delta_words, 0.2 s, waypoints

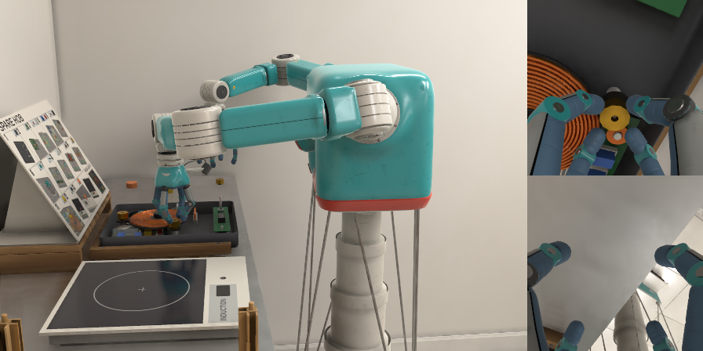R -146 383 1768, 1 100 -1, 99 -2 -15, 93, tips 0 -55 123, 51 0 123, 0 51 123, -51 0 123. L -215 424 1326, 3 100 -1, 94 -3 -34, 30, tips 0 22 123, 21 0 123, 0 -22 123, -21 0 123. Base. Camera 1296, 0 24 97, 100 0 0

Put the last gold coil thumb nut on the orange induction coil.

R left 3 down 7 away 47 ccw 8 close 17t500507500i488500500m500488500r512500500 L left 1 up 16 open 6t500503500i503500501m500497500r497500500
